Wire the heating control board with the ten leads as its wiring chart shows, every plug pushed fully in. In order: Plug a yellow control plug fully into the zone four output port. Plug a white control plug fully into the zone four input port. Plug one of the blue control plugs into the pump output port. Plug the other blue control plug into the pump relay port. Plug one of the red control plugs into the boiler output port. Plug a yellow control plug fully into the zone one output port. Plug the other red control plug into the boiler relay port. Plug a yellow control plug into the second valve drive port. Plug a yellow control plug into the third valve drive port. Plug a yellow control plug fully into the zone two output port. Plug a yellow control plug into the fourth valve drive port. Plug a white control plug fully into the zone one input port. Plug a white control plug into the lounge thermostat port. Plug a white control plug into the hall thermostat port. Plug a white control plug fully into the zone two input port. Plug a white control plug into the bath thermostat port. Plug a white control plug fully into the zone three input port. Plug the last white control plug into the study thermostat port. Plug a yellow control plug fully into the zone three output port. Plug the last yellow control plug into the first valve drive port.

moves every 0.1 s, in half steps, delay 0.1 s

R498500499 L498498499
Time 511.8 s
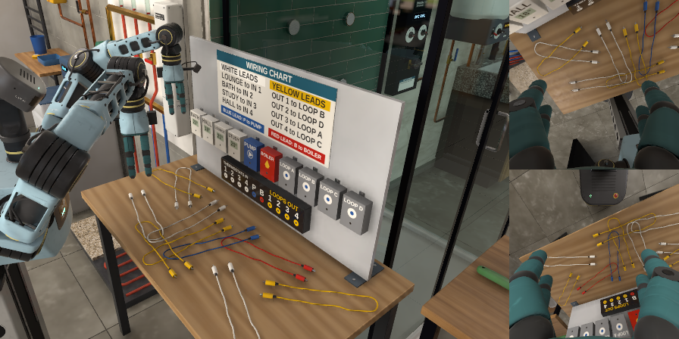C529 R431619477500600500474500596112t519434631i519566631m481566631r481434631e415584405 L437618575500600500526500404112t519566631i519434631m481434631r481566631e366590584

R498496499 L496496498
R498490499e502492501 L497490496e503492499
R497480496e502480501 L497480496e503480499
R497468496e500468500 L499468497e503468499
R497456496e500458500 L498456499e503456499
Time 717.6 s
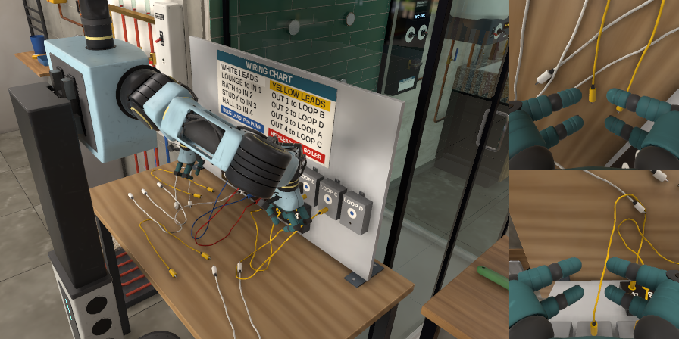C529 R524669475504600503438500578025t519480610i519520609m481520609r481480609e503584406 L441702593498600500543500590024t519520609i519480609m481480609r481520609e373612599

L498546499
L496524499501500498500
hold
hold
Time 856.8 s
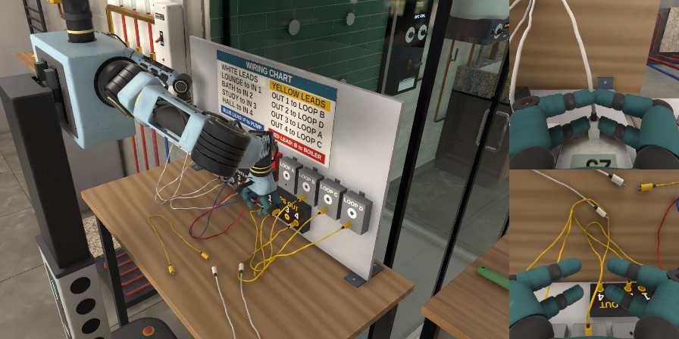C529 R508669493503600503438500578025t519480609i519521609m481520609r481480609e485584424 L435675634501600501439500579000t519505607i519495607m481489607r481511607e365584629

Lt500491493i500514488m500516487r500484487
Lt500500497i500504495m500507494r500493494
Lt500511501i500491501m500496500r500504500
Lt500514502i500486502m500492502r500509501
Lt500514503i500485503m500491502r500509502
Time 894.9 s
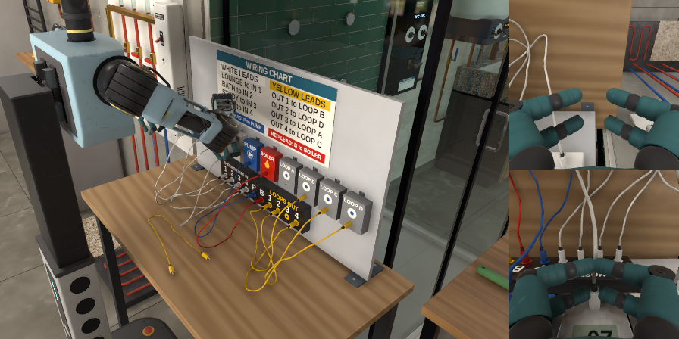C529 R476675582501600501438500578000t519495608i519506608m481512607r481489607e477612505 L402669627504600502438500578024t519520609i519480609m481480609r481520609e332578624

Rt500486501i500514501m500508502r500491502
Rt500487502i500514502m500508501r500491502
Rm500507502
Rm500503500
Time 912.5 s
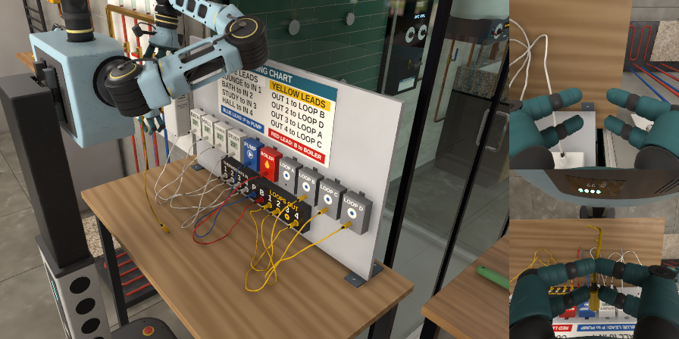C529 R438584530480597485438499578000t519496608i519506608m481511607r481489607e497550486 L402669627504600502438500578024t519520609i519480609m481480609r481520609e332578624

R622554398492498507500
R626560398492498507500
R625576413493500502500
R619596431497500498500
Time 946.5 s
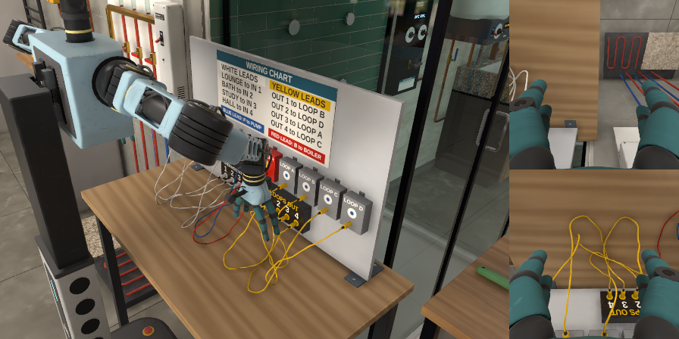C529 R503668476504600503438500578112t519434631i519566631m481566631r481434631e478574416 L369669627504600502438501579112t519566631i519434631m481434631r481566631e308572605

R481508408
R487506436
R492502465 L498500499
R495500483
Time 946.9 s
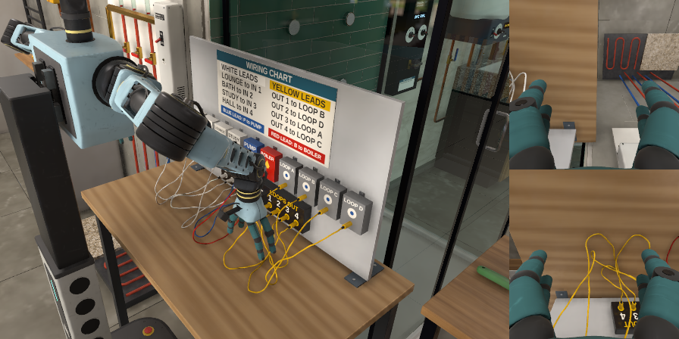C529 R500669462504600503438500578112t519434631i519566631m481566631r481434631e467567409 L368669627504600502438500578112t519566631i519434631m481434631r481566631e307571604

hold
hold
R500500500
hold
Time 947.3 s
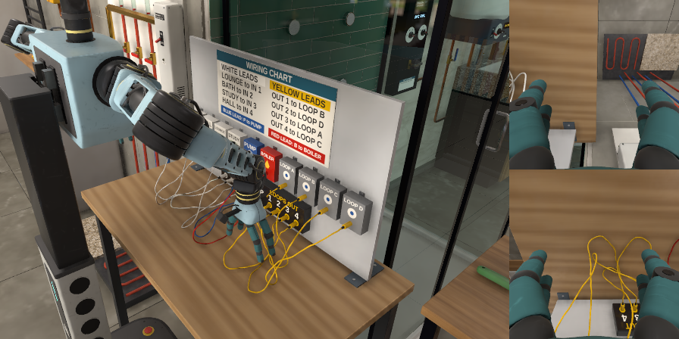C529 R500669460504600503438500578112t519434631i519566631m481566631r481434631e466567408 L368669627503600502438500578112t519566631i519434631m481434631r481566631e307571604

hold
hold
hold
hold
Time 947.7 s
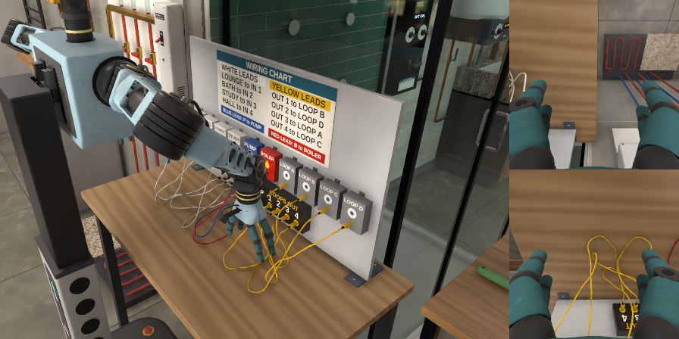C529 R500669460504600503438500578112t519434631i519566631m481566631r481434631e466567408 L368669627503600502438500578112t519566631i519434631m481434631r481566631e307571604

hold
hold
hold
hold
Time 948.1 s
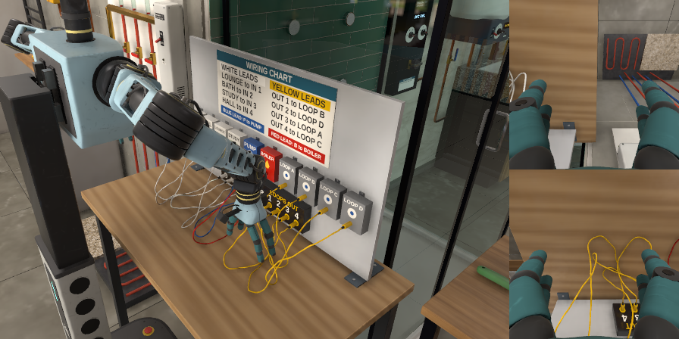C529 R500669460504600503438500578112t519434631i519566631m481566631r481434631e466567408 L368669627503600502438500578112t519566631i519434631m481434631r481566631e307571604

done
